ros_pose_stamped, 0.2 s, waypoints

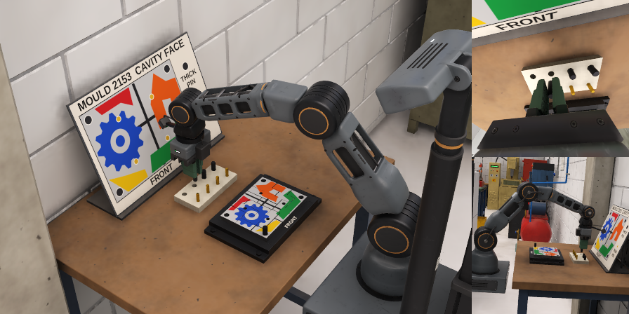R 576 88 73, 0 0 -100, 1 -100 0, 10. Base. Camera -335 1098 1165, 48 -63 -62, -80 -60 -2
pose: {position: {x: 0.5764, y: 0.0884, z: 0.0725}, orientation: {x: -1.000, y: -0.004, z: -0.001, w: 0.000}}
gripper: {position: 0.0104}
base: {forward: 0.0000, left: 0.0000, turn_left: 0.000}

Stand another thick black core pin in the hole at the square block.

pose: {position: {x: 0.5511, y: 0.0984, z: 0.0834}, orientation: {x: -1.000, y: -0.004, z: -0.001, w: 0.000}}
gripper: {position: 0.0004}
base: {forward: 0.0002, left: 0.0000, turn_left: 0.000}
